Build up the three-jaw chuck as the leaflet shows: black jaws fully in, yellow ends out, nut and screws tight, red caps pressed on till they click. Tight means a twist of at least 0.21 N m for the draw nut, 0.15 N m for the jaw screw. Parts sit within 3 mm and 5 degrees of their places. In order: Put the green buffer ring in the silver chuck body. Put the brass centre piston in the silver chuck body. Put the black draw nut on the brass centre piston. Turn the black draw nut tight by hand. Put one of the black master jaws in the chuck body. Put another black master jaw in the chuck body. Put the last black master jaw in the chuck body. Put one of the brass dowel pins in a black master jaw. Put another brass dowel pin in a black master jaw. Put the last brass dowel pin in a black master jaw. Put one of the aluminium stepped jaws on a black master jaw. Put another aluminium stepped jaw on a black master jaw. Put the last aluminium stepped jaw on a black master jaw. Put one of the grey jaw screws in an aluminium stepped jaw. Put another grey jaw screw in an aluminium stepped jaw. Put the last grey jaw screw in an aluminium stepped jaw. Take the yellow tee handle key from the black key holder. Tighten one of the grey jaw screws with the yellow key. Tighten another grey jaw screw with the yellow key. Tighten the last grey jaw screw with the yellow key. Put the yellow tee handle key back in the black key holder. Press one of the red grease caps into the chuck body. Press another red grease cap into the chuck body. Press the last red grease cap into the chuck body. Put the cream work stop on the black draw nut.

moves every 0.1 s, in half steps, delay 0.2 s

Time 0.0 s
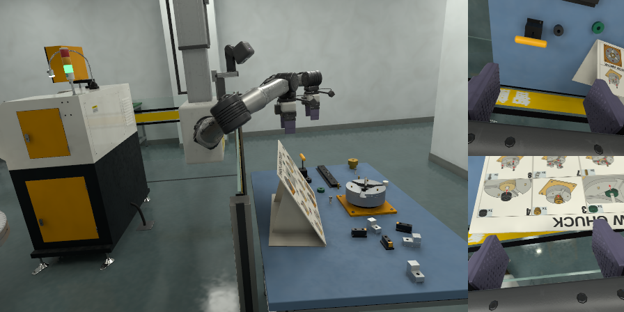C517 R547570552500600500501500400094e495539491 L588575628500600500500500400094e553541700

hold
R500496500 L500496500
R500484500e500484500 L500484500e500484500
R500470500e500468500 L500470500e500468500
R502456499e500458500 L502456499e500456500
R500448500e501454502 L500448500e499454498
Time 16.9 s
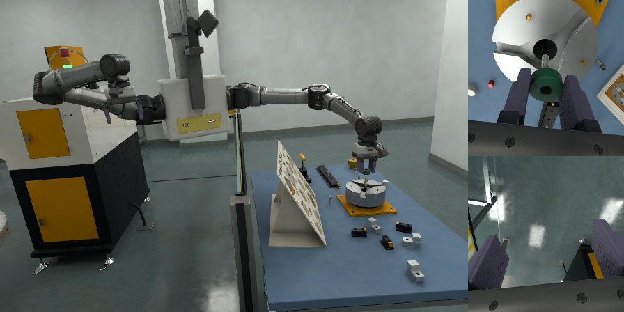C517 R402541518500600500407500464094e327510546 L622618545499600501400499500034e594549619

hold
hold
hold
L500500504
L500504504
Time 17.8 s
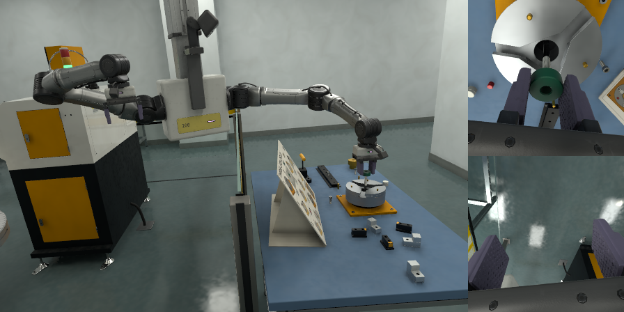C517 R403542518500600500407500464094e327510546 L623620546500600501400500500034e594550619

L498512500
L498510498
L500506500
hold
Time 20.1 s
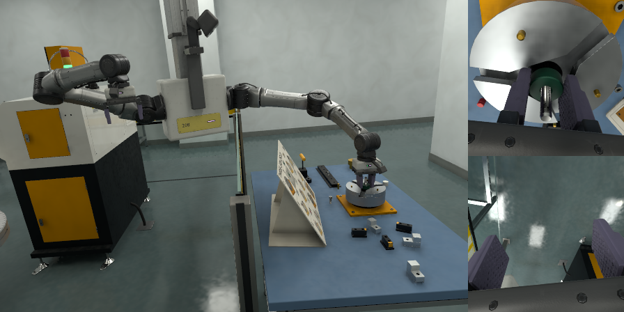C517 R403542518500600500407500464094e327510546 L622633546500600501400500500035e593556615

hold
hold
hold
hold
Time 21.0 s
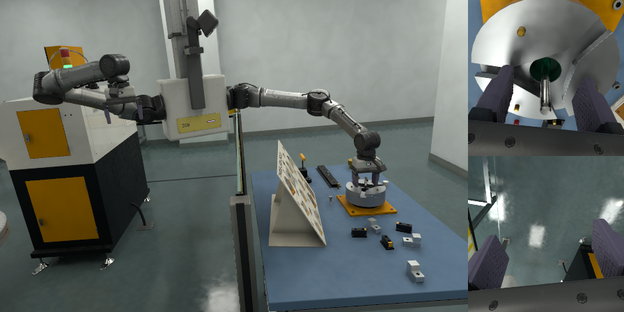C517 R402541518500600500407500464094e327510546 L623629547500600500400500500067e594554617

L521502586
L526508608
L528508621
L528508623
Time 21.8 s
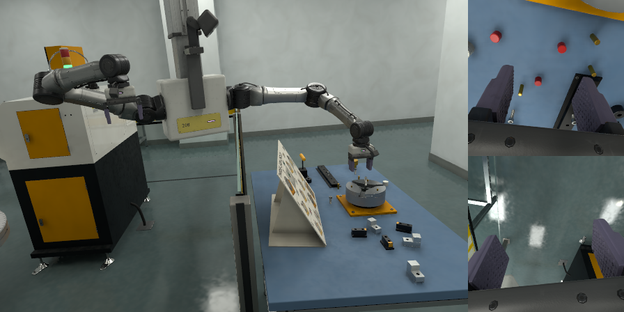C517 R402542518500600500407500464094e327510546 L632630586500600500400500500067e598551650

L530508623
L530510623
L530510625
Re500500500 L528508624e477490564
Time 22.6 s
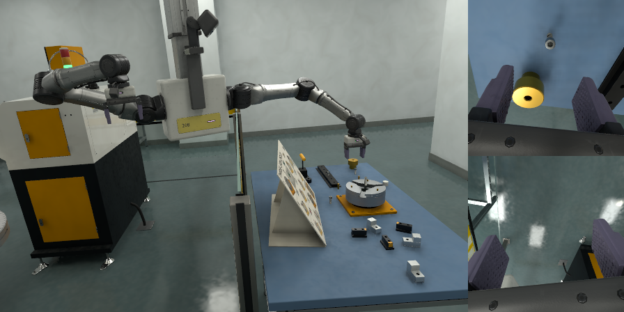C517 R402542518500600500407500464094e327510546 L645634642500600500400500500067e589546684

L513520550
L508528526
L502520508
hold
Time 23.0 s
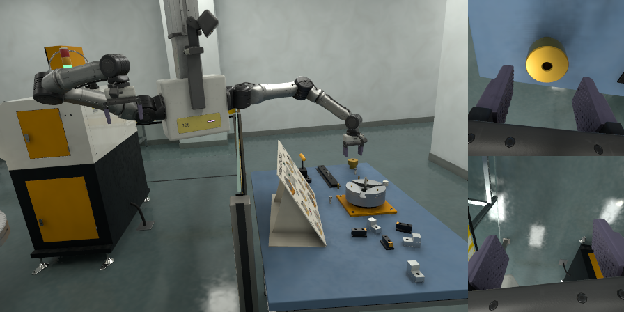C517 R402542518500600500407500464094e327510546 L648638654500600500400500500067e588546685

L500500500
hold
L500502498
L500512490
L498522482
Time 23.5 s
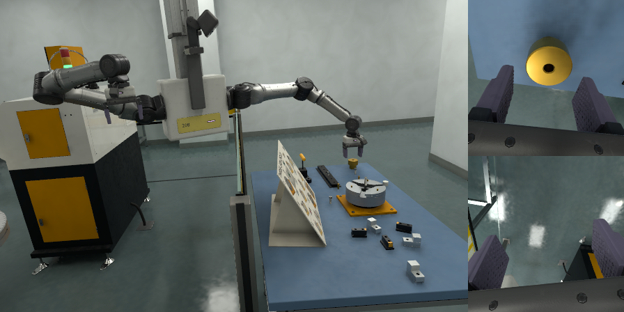C517 R403542518500600500407500464094e327510546 L648639654500600501400500500067e589546685

L498528484
L500526492
L500516498
L500506500
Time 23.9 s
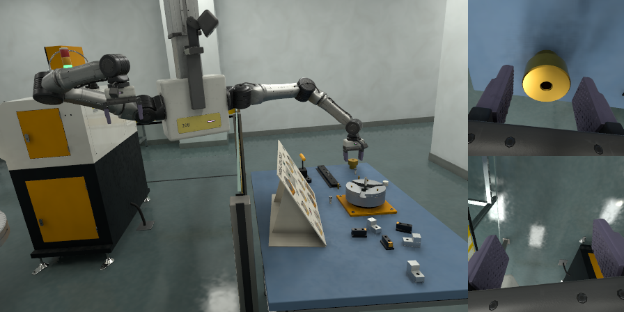C517 R402541518500600500407500464094e327510546 L648643652500600501400500500067e590547681

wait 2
L500500500500500500460
L500500500500500500460
L500500500500500500460
hold
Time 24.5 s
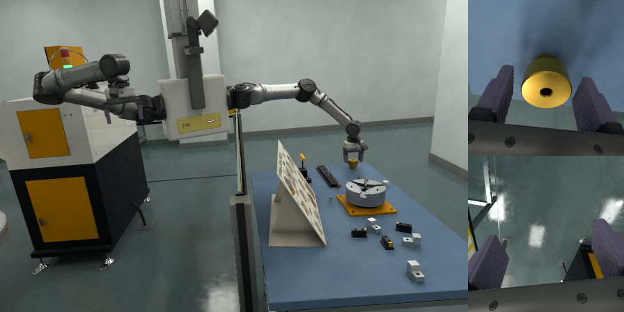C517 R403542518500600500407500464094e327510546 L648645651500600501400500500067e591548680

L500500500500500500460
L500500500500500500460
L500500500500500500490
L500500500500500500490
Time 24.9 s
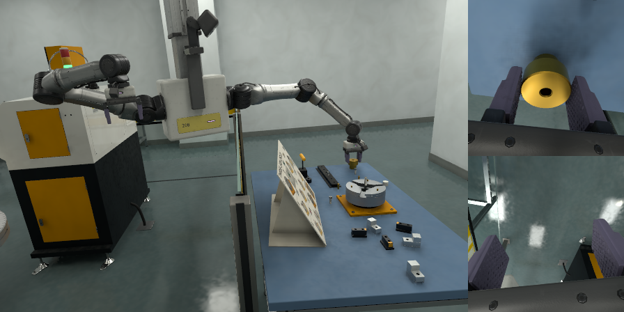C517 R403542518500600500407500464094e327510546 L648645651500600501400500500051e591548680

L500500500500500500490
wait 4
L500474500
L500446498
L500428486
L497422468e481492530
L489436442
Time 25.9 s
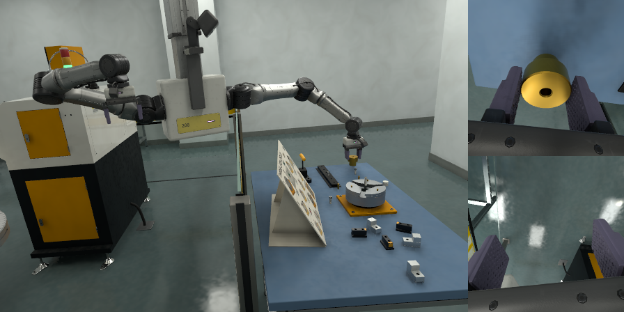C517 R402541518500600500407500464094e327510546 L648638651500600501400500500051e589546683

L481458420
L478470400
L476472390
L474472384
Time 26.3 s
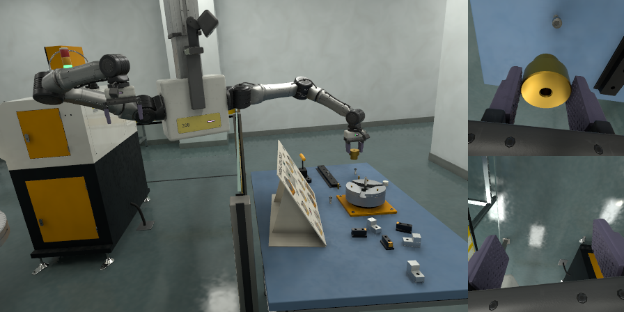C517 R402542518500600500407500464094e327510546 L645627638500600501400500500051e588545686

L474472384
L474470384
L474470386
L474472386
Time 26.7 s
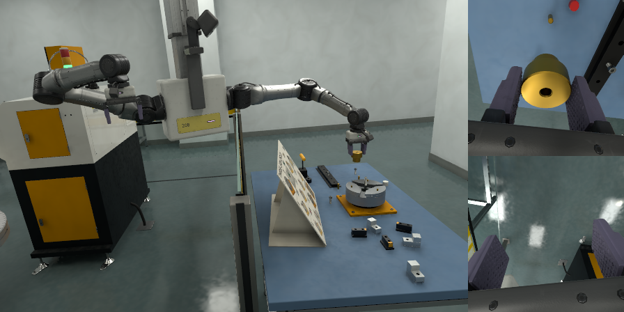C517 R402541518500600500407500464094e327510546 L638621610500600501400500500051e594547672

L474472386
L474470384e515498420
L474470384
L474470384
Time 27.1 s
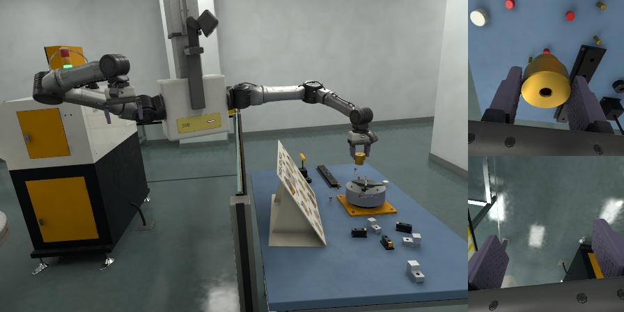C517 R402542518500600500407500464094e327510546 L633616589500600501400500500051e596548661

L474472386
L474472386
L474472390
L478476408e489494416
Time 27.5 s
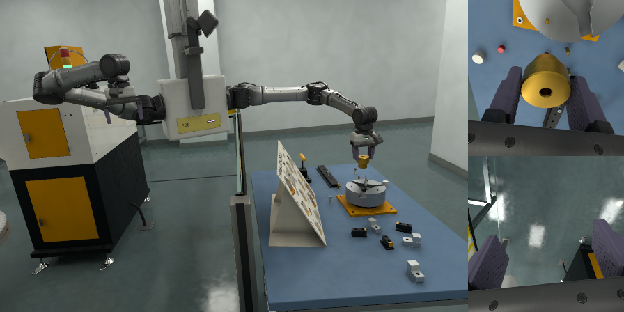C517 R402542518500600500407500464094e327510546 L627611565500600501400500500051e598548641

L485484432e489492434
L493504460
L496518480
L498516494
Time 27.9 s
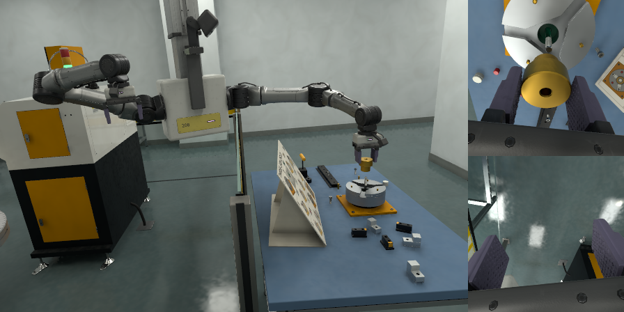C517 R402541518500600500407500464094e327510546 L623608547500600501400500500051e596547623

hold
hold
hold
hold
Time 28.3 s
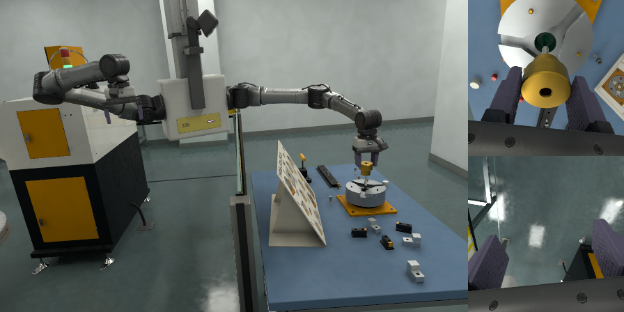C517 R402542518500600500407500464094e327510546 L622611546500600501400500500051e595549620

L502496498
L502500498
L502504498
L502506500
L502506500
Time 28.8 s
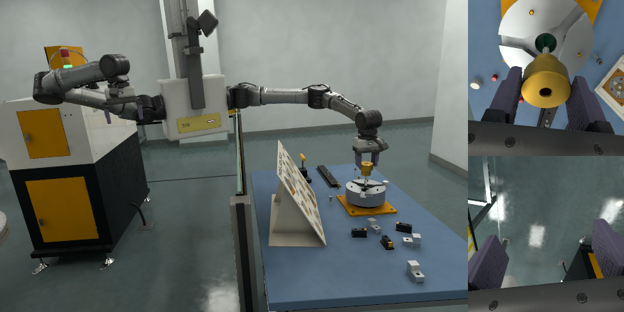C517 R402542518500600500407500464094e327510546 L623612545500600501400500500051e595549620

L502506500
L500506498
L500504500
hold
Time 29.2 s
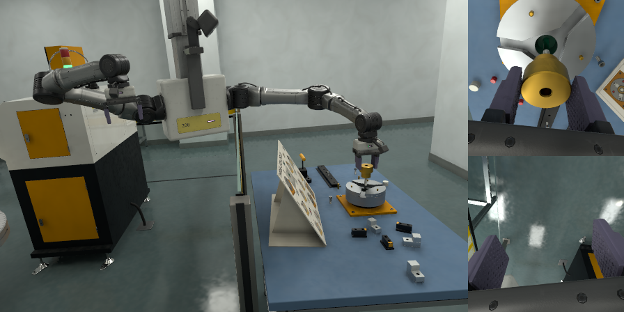C517 R402542518500600500407500464094e327510546 L623614545500600501400500500051e595550620

L502498500
hold
hold
hold
hold
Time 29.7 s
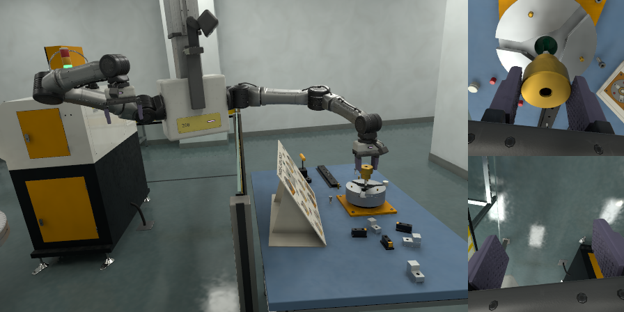C517 R402542518500600500407500464094e327510546 L622615545500600501400500500051e595550620

L502494498
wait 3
L502514500
L502534500
L502546500
L502546500
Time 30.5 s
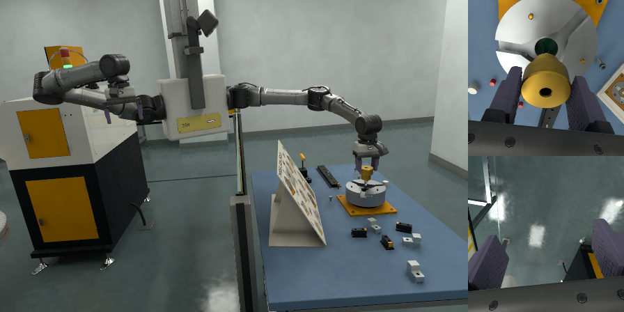C517 R402542518500600500407500464094e327510546 L623617545500600501400500500051e594551619

L502538498
L502528500
L500522500
L502520500
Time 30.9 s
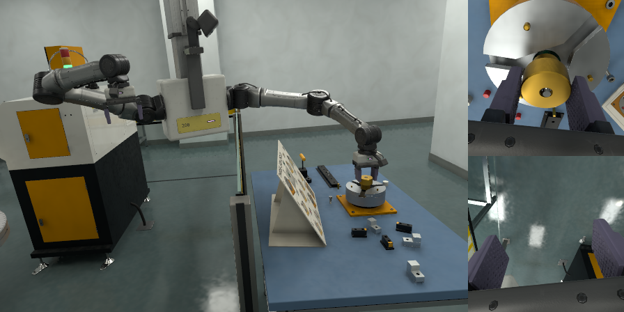C517 R402542518500600500407500464094e327510546 L623628545500600501400500500051e593556617

L502522500
L502518500
L502508500e498496498
hold
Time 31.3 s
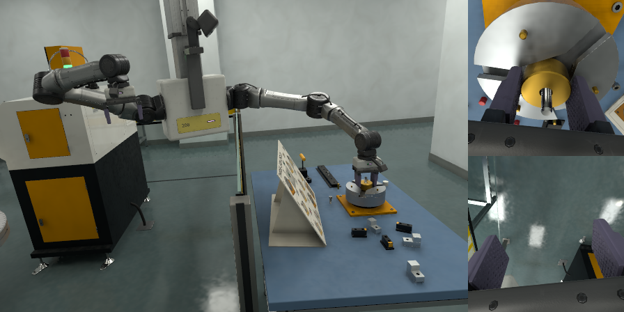C517 R402542518500600500407500464094e327510546 L623632545500600501400500500051e593558616

hold
hold
L502500500500500500510
L502500500500500500507
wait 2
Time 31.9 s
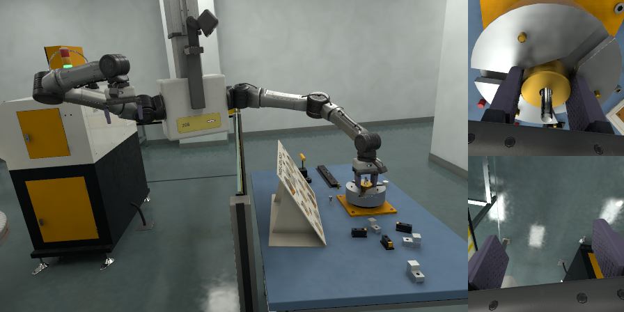C517 R402542518500600500407500464094e327510546 L623633545500600500400500500051e592558615

hold
hold
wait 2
L500500500
hold
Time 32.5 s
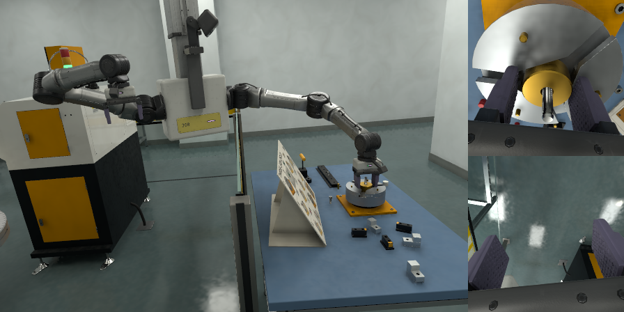C517 R403542518500600500407500464094e327510546 L623633545500600500400500500058e592558615

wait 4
L498500500
L498502500
hold
hold
L500478502
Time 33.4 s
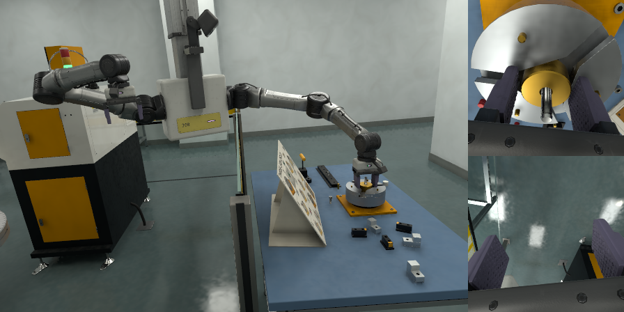C517 R403542518500600500407500464094e327510546 L623633545500600500400500500058e592558615

L498456506
L496452522500496500500
L489466544500492500500
L481490572500488500500
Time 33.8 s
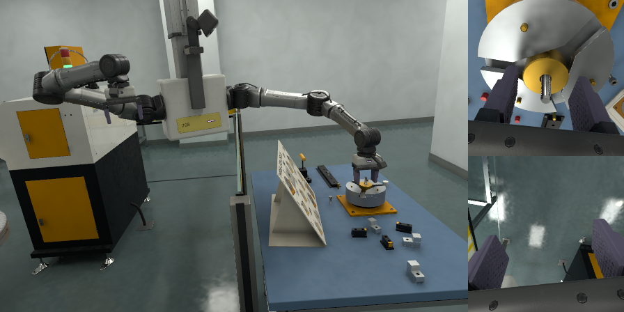C517 R403542518500600500407500464094e327510546 L622627546500600500400500500058e593556617

L474506590500484500500
L470516603500480500500
L464518611500480502500
L456518615500480502500
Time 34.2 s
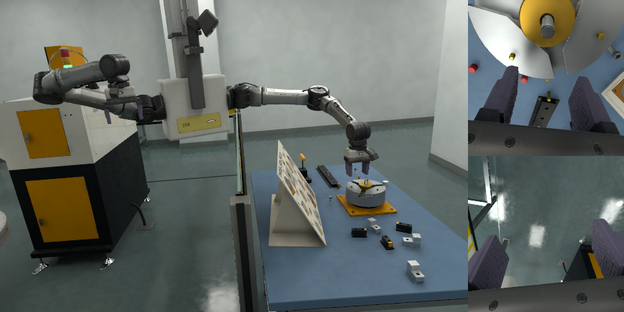C517 R403542518500600500407500464094e327510546 L617626565501600500401501488058e598553639

L450518613500478502500
L442520607500478502500
L434520603502478502500
L426518595502480500500
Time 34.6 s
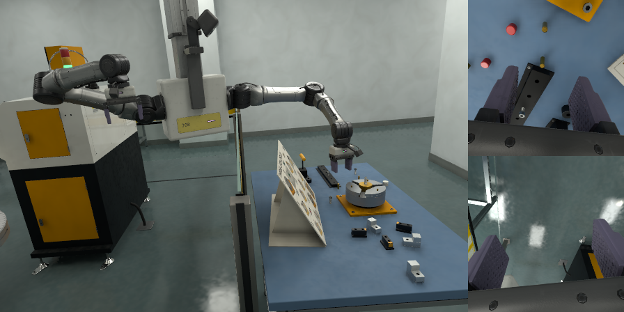C517 R403542518500600500407500464094e327510546 L609629586500600500403500474058e597551657

L420518589500480500500
L417516585500480502500e475486570
Re502506498 L419516577500480502500e477490560
L433522561500484502500e483492538
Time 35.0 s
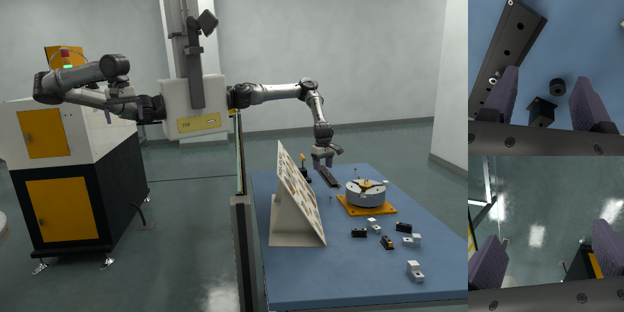C517 R402542518500600500407500464094e327510546 L590633608500600500409500458058e591546678

L451528543500490500500e492494516
L474538526502494500500e502502496
L488542512e504508484
L496528502
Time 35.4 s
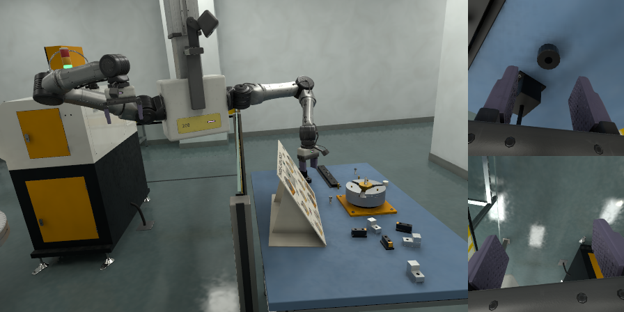C517 R402542518500600500407500464094e327511546 L579639618500600500413500450058e589545683

L500510498
hold
hold
L500500500
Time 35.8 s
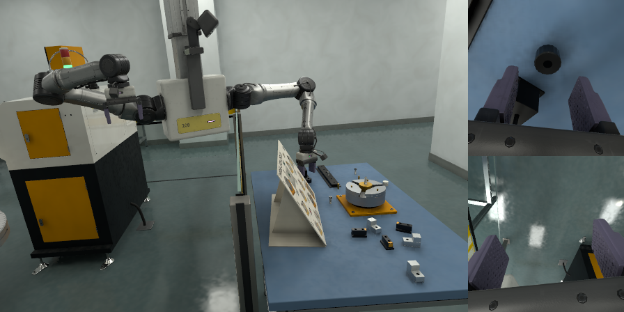C517 R402542518500600500407500464094e327511546 L579643618500600501413500450058e590546681

hold
L500500500500500500490
hold
L500500500
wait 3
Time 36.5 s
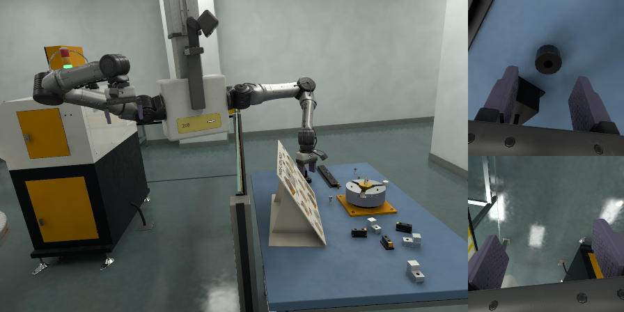C517 R403542518500600500407500464094e327511546 L579643618500600501413500450054e590546681

L502510496
L506528488
L508538486
L506540490
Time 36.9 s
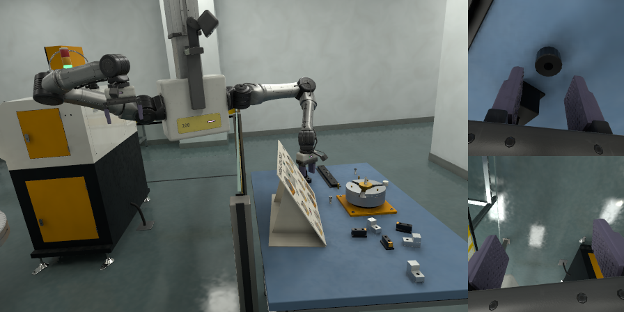C517 R403542518500600500407500464094e327511546 L579645618500600501413500450048e591546681

L502530496
L500514500
L502502500498500500500
hold
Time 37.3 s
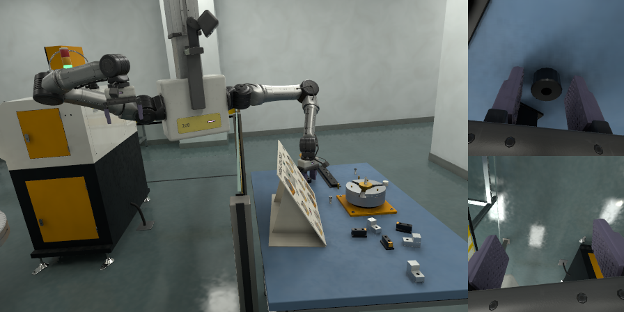C517 R402542518500600500407500464094e327511546 L580652616500600501413500450048e593550674

L500500500
L498500500500500500460
L498500500500500500460
L500500500500500500460
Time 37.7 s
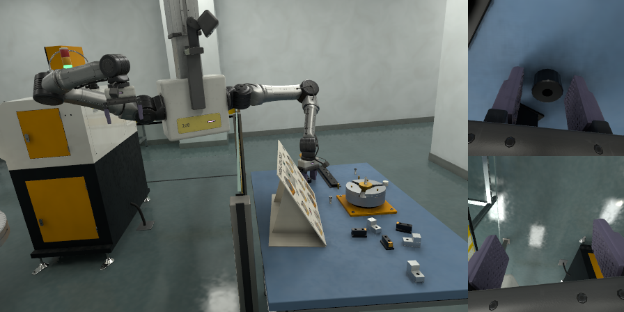C517 R403542518500600500407500464094e327511546 L581652616500600500413500450048e593550674

hold
L500500500500500500461
L500500500
hold
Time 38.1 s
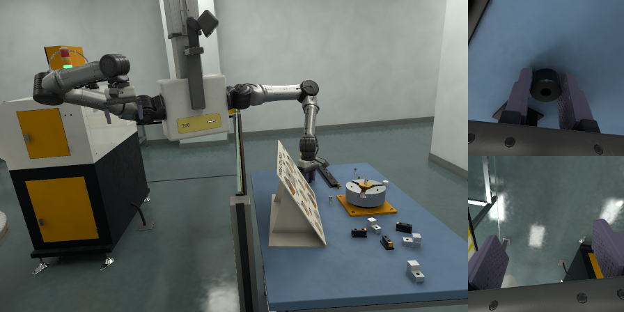C517 R403542518500600500407500464094e327511546 L580652616500600500413500450031e593550674

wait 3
L500470500
L502438498500498500500
L508410488500488500500
L516402474500474500500
